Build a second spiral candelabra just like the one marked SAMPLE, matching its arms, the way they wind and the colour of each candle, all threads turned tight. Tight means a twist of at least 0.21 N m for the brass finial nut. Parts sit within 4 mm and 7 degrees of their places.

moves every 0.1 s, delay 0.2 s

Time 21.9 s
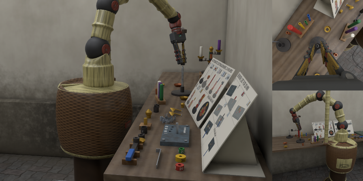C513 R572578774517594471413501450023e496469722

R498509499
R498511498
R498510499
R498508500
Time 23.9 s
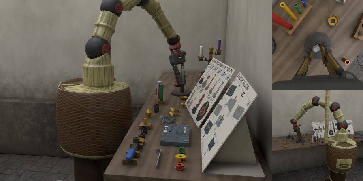C513 R572612774518594471414501450023e504483731

R498499499500500500511
hold
hold
hold
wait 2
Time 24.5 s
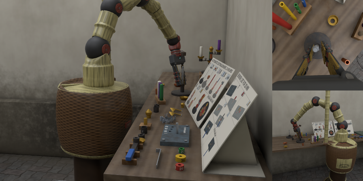C513 R572613774518594471414501450032e504483731

R499498500
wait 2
R494491507
R489483516
R484472525499499499500
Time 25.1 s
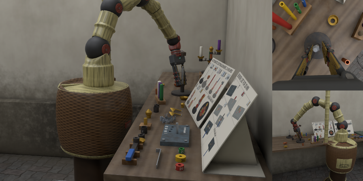C513 R572613774518594471414501450035e504484731

R483465528498499499500
R488456521497497498500
R497449510495495497500
R510446501494495497500
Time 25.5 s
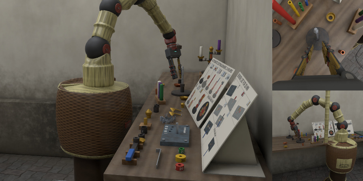C513 R566601784519593470414501449035e499481734

R523448499494495496500
R537458498494495496500
R546469497493494496500
R552480497493494496500
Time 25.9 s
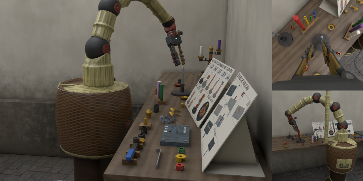C513 R572580785527590464419501442035e496475733

R555487497494495495500
R557494496494495494500
R557500495494494494500
R556509496495493494500
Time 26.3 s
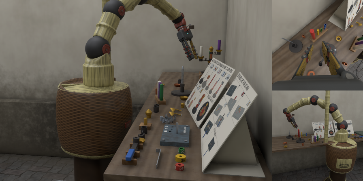C513 R594572785534585459423500436035e504481735

R554516496495494494500
R548527496495494494500
R541537497495494493500
R530546498495493493500
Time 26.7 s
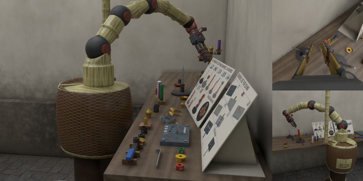C513 R614576784541580456428499431035e515493740

R521550498495493493500
R511551497495494494500
R505548497496494494500
R503537497
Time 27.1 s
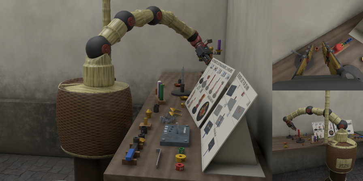C513 R629596783552572454434499425035e522509744

R503525496499497497500
R502511496
hold
hold
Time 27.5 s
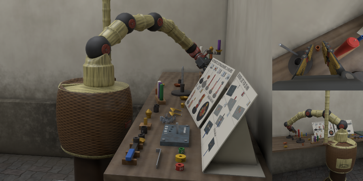C513 R631610783558567454438500422035e524518746

R498499499
hold
hold
hold
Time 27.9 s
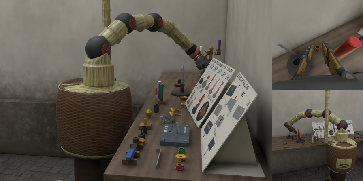C513 R631611782558567454438500421035e524518746

R498498499
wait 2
R502506496
R506514494
R506520493
R504518496
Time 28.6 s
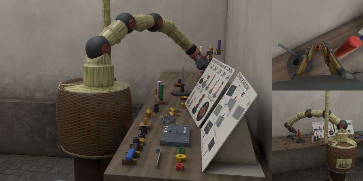C513 R632612782558567454438500421035e524519746

R501517497
R500513498
R499507498
R499501499
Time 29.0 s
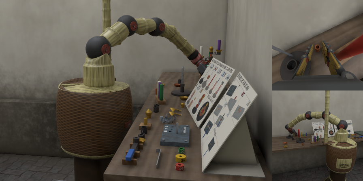C513 R634620780558567454438500422035e526526746

hold
R498498499500500500465
hold
hold
hold
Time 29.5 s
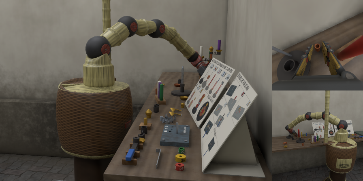C513 R634623780558567454438500422035e527527746

hold
hold
hold
hold
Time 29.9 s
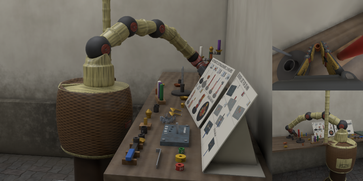C513 R634623780558567454438500422021e527527746

hold
hold
hold
Re500514500
R498497499
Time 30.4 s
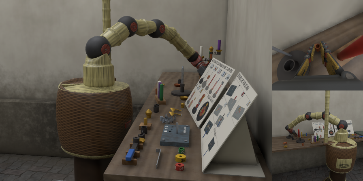C513 R634623780558567454438500422020e527527746

hold
R498497499
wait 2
R498486499
R498473500500499500500
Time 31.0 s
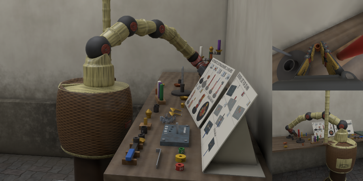C513 R634623780558567454438500422020e527528746

R496458502501495500500
R493451502500490500500
R492444503500488500500
R492442504500487500500
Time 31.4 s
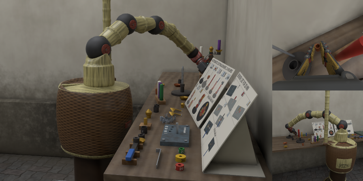C513 R634614780559567456440500420020e525520744

R491442504500487500500
R489443503500487500500
R484444502500488501500
R478445501500488501500
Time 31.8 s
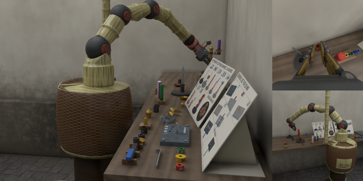C513 R631592782567567468457501410020e517498737

R470450500500487500500
R462457498500487500500
R454469494500487501500
R449480492499487501500
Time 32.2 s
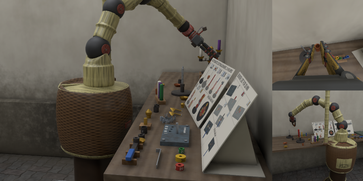C513 R625572783571567480472501404020e506478727

R445492490499487501500
R444500489500488501500
R444506487500488501500
R445509486500487501500
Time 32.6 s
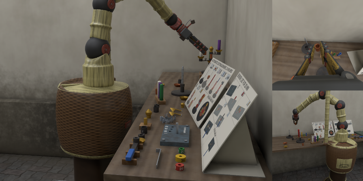C513 R603561780574567496494500400020e489464714

R446512485500487501500
R447514484500487501500
R449516484499487501500
R453517485500488501500
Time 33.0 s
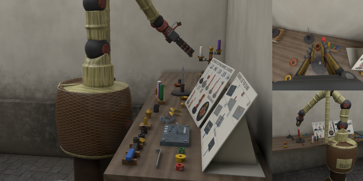C513 R580565775574567510513501401020e475457701

R462515487500491501500
R474513490500493501500
R489511496500495501500
R500510500
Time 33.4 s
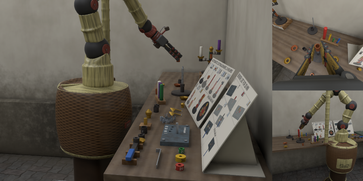C513 R561571768571567522529500404020e465457690

R504505501500499500500
hold
hold
hold
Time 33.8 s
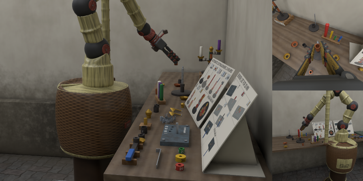C513 R560576768569567525533501406020e465459689

R508498503
R518499506
R522499508
R520499507
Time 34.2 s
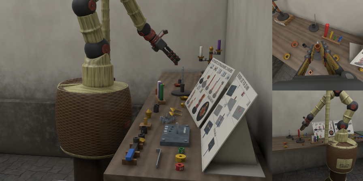C513 R561576768570567525534501406020e465459689

R514498504
R508497502501500499500
R502499500
R499502500
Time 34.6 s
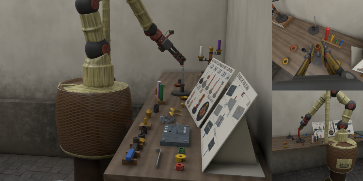C513 R570576771569568525534501406020e470460694

R499506499
R499508499
R499510499
R498513499
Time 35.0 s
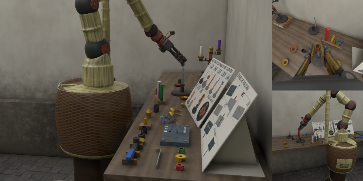C513 R571577772570567525533501406020e471462695

R498517499
R498522499
R498528500
R498533500
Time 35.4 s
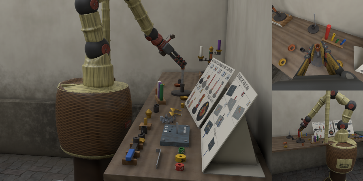C513 R571584771570567525533501406020e473466696

R498535499
R498533499
R498524499
R498514499
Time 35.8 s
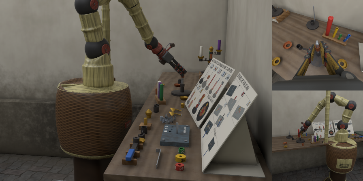C513 R571596772570567525533501406020e476475700

R498506499
R498503499
R498501499
hold
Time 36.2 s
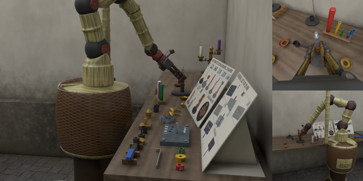C513 R571606772570567525534501406020e477481701

hold
R499499499500500500514
hold
hold
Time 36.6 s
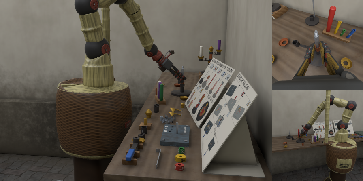C513 R571606772570567525533501406020e477481701

hold
hold
hold
hold
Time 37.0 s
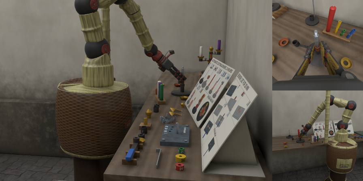C513 R571606771570567525534501406023e477481701

hold
hold
hold
R490492497
R480484493
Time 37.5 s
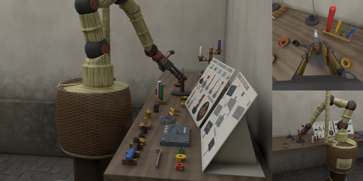C513 R571606771570567525533501406035e477481701

R470473486500498500500
R464468480499496501500e471478468
R467464472499492503500e467476457
R473463465498489504500
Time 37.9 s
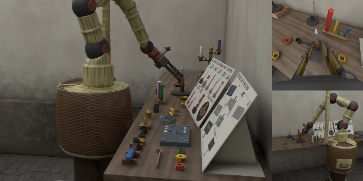C513 R564601769570567526534501406035e472476696

R479463459498487503500
R480466457498487502500
R480465457499487501500
R480464457500488501500
